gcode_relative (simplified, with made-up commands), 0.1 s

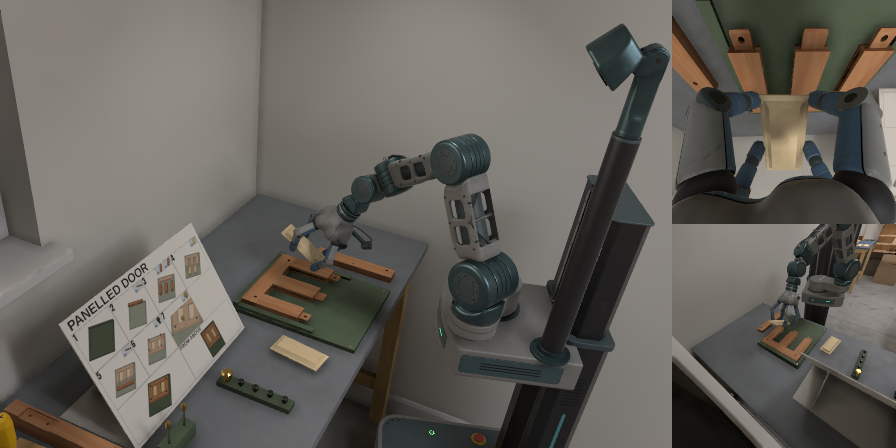R 521 -122 929, 51 -13 -85, 78 48 40, 85, tips 0 -52 157, 53 0 157, 0 52 157, -53 0 157. Base. Camera 418 1279 1850, 3 -86 -51, -99 -9 10

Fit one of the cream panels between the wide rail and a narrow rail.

G91 G1 X-14.1 Y3.9 Z-5.9 A0.6 B3.0 C0.0 S70.4
